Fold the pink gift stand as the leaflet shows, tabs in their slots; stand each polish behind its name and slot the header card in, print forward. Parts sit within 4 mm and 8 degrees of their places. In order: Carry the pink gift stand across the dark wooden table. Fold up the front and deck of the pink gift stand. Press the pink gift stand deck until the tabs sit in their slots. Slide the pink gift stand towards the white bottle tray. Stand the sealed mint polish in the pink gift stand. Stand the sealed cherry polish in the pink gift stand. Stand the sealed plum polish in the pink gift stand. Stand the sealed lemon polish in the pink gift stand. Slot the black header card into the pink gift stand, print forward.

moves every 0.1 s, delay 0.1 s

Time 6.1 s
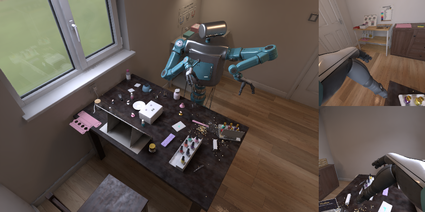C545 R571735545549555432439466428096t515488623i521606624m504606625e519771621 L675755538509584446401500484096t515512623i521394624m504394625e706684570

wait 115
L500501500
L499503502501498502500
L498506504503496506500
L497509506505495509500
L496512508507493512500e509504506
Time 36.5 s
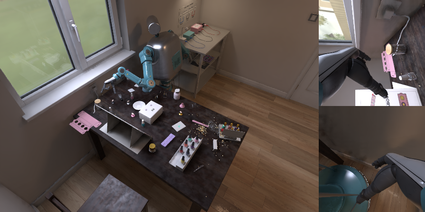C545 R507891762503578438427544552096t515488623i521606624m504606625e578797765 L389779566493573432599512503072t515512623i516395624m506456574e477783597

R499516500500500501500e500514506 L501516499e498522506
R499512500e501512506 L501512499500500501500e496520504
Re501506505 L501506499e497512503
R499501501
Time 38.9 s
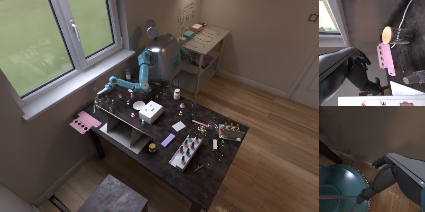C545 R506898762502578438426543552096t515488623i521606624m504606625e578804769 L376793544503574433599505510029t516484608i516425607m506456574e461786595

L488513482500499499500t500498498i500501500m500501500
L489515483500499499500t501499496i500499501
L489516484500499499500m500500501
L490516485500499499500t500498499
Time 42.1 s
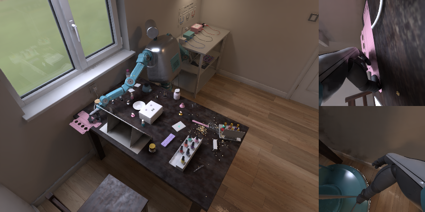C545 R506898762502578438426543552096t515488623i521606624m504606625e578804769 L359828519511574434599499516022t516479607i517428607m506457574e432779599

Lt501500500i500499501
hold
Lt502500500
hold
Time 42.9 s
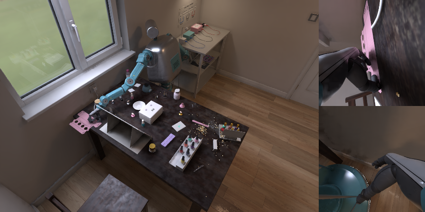C545 R507898762502578438426543552096t515488623i521606624m504606625e578804769 L359828519510574434599500515021t516479606i517428607m506457574e431779599

Lt503501500
Li500497502
hold
Lt503500501
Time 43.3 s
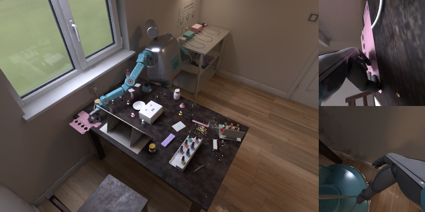C545 R507898762502578438426543552096t515488623i521606624m504606625e578804769 L359828519510574434599500515022t516479606i517429607m506457574e431779599

Li499496503
hold
L501507500
hold
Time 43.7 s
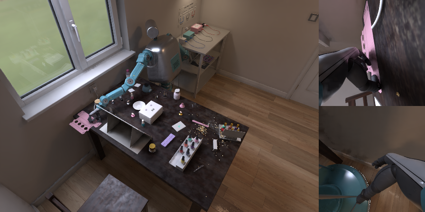C545 R507898762502578438426543552096t515488623i521606624m504606625e578804769 L359828519510574434599500515021t516479607i517429608m506457574e431779599

Li499495502
hold
hold
Li499495502
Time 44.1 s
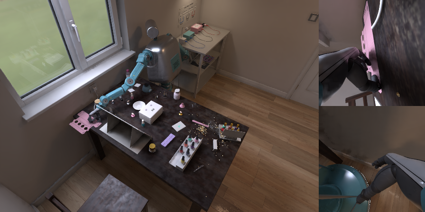C545 R507898762502578438426543552096t515488623i521606624m504606625e578804769 L359828519510574434599500515022t516479607i517428608m506457574e431779599

Li499495502
hold
Li499495502
Lt504500500
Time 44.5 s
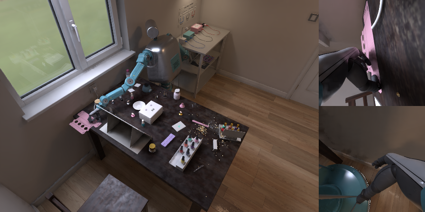C545 R507898762502578438426543552096t515488623i521606624m504606625e578804769 L359828519510574434599500515022t516479607i517428608m506457574e431779599

hold
hold
hold
hold
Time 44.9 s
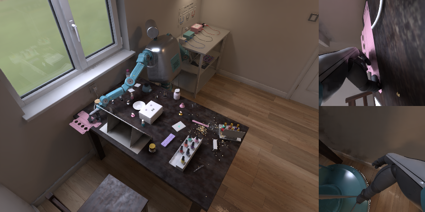C545 R507898762502578438426543552096t515488623i521606624m504606625e578804769 L359828519510574434599500515022t516479606i517427608m506457574e431779599

hold
hold
hold
hold
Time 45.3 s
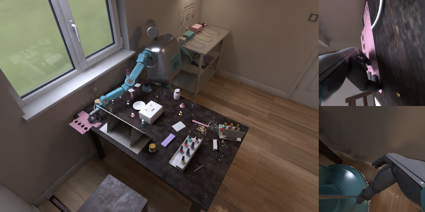C545 R507898762502578438426543552096t515488623i521606624m504606625e578804769 L359828519510574434599500515022t516479606i517427608m506457574e431779599

hold
hold
Lt504501500
hold
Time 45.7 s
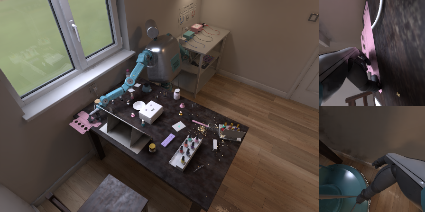C545 R507898762502578438426543552096t515488623i521606624m504606625e578804769 L359828519510574434599500515022t516479606i516427608m506457574e431779599

hold
hold
hold
hold
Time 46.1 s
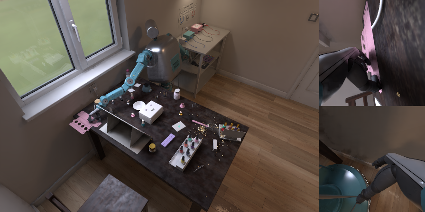C545 R507898762502578438426543552096t515488623i521606624m504606625e578804769 L359828519510574434599500515022t517479606i517427608m506457574e431779599

hold
hold
Lt504500501
hold
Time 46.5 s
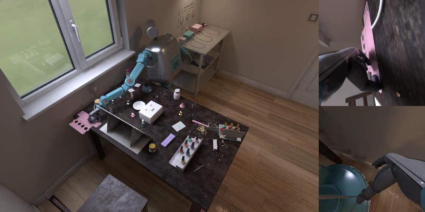C545 R507898762502578438426543552096t515488623i521606624m504606625e578804769 L359828519510574434599500515022t517479606i516427608m506457574e431779599

hold
hold
hold
Li500497501
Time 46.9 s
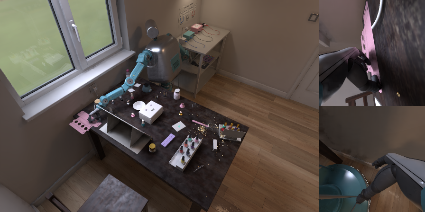C545 R507898762502578438426543552096t515488623i521606624m504606625e578804769 L359828519510574434599500515023t517479606i516427608m506457574e431779599

hold
hold
hold
Lt504499500
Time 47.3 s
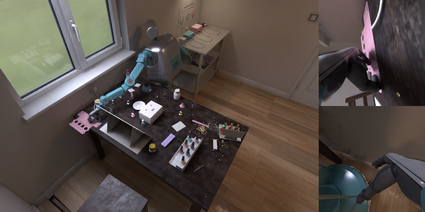C545 R507898762502578438426543552096t515488623i521606624m504606625e578804769 L359828519510574434599500515023t517479606i516427608m506457574e431779599

hold
Li500498501
hold
hold
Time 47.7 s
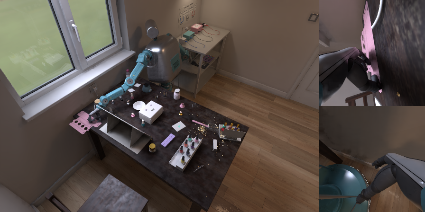C545 R507898762502578438426543552096t515488623i521606624m504606625e578804769 L359828519510574434599500515023t517479606i516427607m506457574e431779599

L501505500
L501504500
L502503502504498500500
L503503504507496501500t503499501i500499501
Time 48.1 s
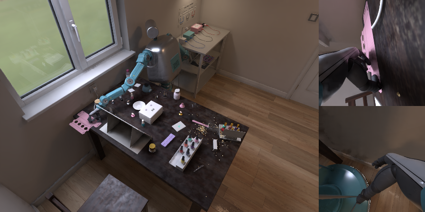C545 R506898762502578438426543552096t515488623i521606624m504606625e578804769 L359828519511574434599499515023t517479606i516426608m506457574e431778599

L504503506510494502500i500500501
L505504507512493502500t502500501i500501501
L505504508513492502500
L506504508514491503500t501501501i500502500
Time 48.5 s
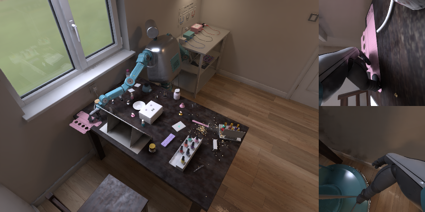C545 R506898762502578438426543552096t515488623i521606624m504606625e578804769 L360828522513583445598500522022t518478607i516425608m506457574e431777598

L506504509515491504500
L506504510515491504500
L506504510514490504500t500501500i500502500
L506504510513490505500
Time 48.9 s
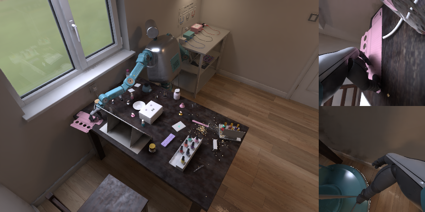C545 R506898762502578438426543552096t515488623i521606624m504606625e578804769 L362829526513593465594500534023t518479607i516426608m506457574e431776598

L506504511513490505500t500500499i501502500
L506504512513490505500
L506504514511489505500t499499499
L506504516509487504500t499500500i500501500
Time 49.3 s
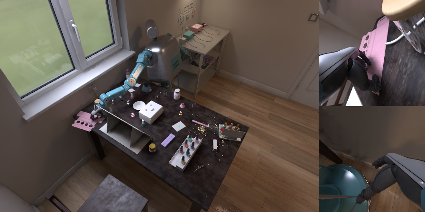C545 R506898762502578438426543552096t515488623i521606624m504606625e578804769 L364829531509598484588500547022t518479607i517428608m506457574e433778598

L506503518507486503500
L505503519506486503500
L505503518504486503500
L504503518503486502500
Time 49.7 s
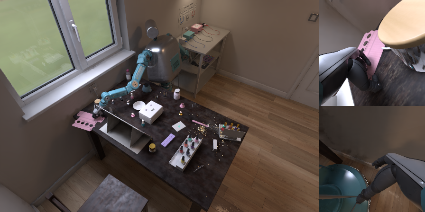C545 R506898762502578438426543552096t515488623i521606624m504606625e578804769 L365829539504600496578500563022t517479607i517428607m506457574e440785598

L504503518503486502500i500500501e511512504
L504502517503486502500
L505502514503488502500
L504502512503490502500i500499501
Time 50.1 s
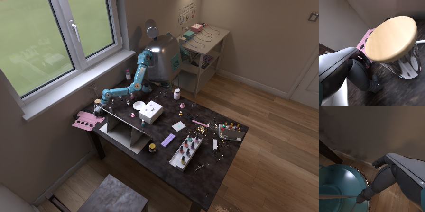C545 R506898762502578438426543552096t515488623i521606624m504606625e578804769 L366829546500600500563500578022t517479607i517428607m506457574e445791600

L503502510502492501500
L502502508501493501500
hold
L501502502501498500500
